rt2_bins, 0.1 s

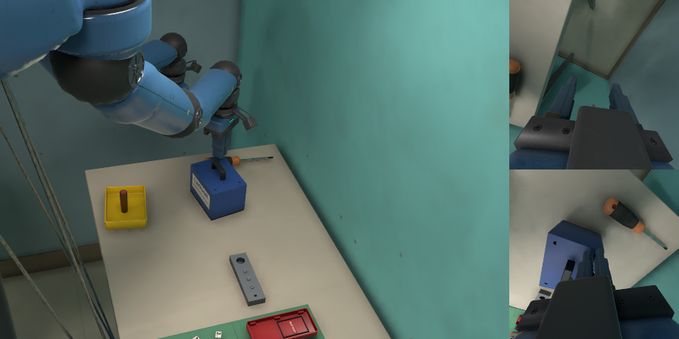R 546 122 113, 0 0 -100, 91 42 0, 8. L 551 360 76, 0 0 -100, 1 100 0, 55. Base. Camera -215 -873 1076, 52 58 -63, 79 -61 9

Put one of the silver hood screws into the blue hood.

0 128 128 126 128 128 128 255 128 128 128 128 128 128 106 128 128 128
